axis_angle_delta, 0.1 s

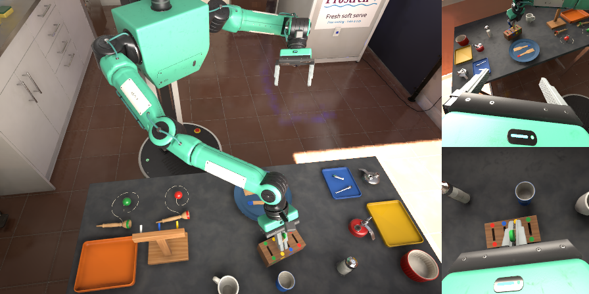R 925 -180 91, 51 -14 -85, -27 -96 -1, 4. L 563 226 289, 53 -60 -60, -83 -50 -24, 110. Camera 992 -497 896, -47 41 -78, 64 76 1

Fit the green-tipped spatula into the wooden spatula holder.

right position: 0.0 0.1 -1.6; gripper: 0.0
left position: 0.0 0.0 0.0; rotation: 0.62 -0.78 -0.03 0.1
